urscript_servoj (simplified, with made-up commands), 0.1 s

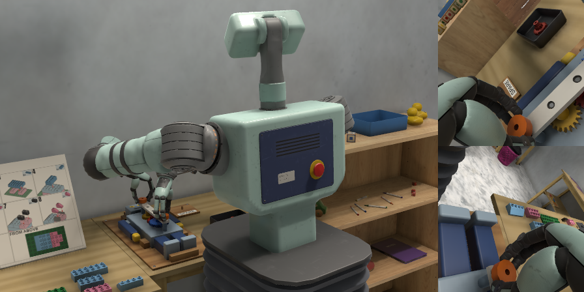R joints 79 15 -79 71 132 -72 -47, 396 112 98, 0 0 -100, -59 81 0, 20, tips 13 24 104, 20 56 105, 5 57 104. L joints 69 35 -63 57 131 -78 -48, 561 102 99, 0 1 -100, 6 100 1, 26, tips 15 -19 105, 21 -57 105, 5 -58 106. Torso joints 304. Base. Camera -1024 862 754, 80 -54 -27, -56 -83 -2
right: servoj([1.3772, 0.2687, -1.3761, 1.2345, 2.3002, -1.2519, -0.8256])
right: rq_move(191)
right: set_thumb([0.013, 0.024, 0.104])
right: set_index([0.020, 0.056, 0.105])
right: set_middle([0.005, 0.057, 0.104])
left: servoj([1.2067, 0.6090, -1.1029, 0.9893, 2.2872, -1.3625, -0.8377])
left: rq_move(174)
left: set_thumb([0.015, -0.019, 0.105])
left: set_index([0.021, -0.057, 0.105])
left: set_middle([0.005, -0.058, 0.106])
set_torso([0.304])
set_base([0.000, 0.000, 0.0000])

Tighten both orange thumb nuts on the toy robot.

right: servoj([1.4163, 0.3772, -1.4812, 1.4548, 2.0139, -0.8940, -0.4123])
right: rq_move(239)
right: set_thumb([0.014, 0.040, 0.098])
right: set_index([0.019, 0.049, 0.103])
right: set_middle([0.005, 0.049, 0.102])
left: servoj([1.2067, 0.7459, -1.2318, 1.2559, 2.0402, -0.9787, -0.4344])
left: rq_move(154)
left: set_thumb([0.014, -0.016, 0.105])
left: set_index([0.021, -0.061, 0.105])
left: set_middle([0.004, -0.061, 0.105])
set_base([0.000, 0.000, 0.0001])
